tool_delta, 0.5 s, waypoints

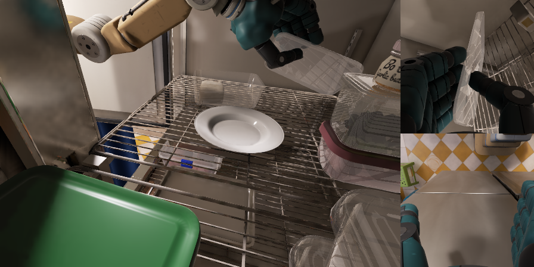R -523 79 50, 0 100 0, 24 0 97, 156, tips 0 -96 181, 43 93 184, 14 93 184, -14 93 184, -43 93 184. L 240 69 506, 89 41 17, -27 80 -54, 0, tips 0 14 178, 43 -11 182, 14 -11 182, -14 -11 182, -43 -11 182. Camera 1515, 3 55 83, 100 -6 0

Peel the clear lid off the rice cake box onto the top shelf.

R500500500500500500500 L486515549490511489501t500497499i500503499m500501499r500502499l500503499
